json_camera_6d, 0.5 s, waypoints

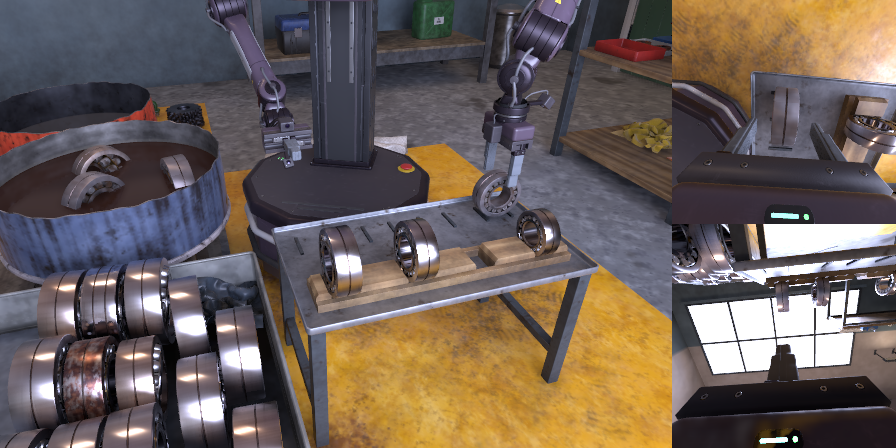R -87 -152 1077, 28 50 -82, 96 -16 23, 0. L 350 -110 1059, 1 85 52, 29 50 -82, 76. Base. Camera 872, -1 -85 -52
{"right": {"position": [-0.087, -0.152, 1.077], "rotation": [0.014, 0.852, 0.524, 0.959, -0.159, 0.233], "gripper": 0.000}, "left": {"position": [0.350, -0.110, 1.059], "rotation": [0.958, -0.162, 0.237, 0.287, 0.499, -0.817], "gripper": 0.076}, "base": [0.000, 0.000, 0.000]}

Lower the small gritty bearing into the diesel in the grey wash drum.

{"right": {"position": [-0.087, -0.152, 1.077], "rotation": [0.016, 0.851, 0.525, 0.959, -0.161, 0.233], "gripper": 0.000}, "left": {"position": [0.351, -0.098, 1.066], "rotation": [0.958, -0.162, 0.238, 0.288, 0.498, -0.818], "gripper": 0.076}, "base": [0.000, 0.000, 0.000]}
